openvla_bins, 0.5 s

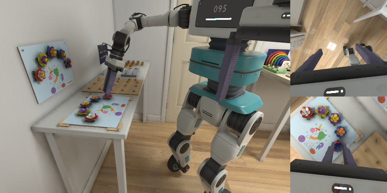R -196 -31 722, -32 92 24, -55 -38 74, 30. L 209 23 266, -2 89 45, -54 -39 75, 128. Base. Camera 352, 2 -89 -45

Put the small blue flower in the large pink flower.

128 129 127 143 121 116 55 128 128 128 128 128 128 255 128 128 128
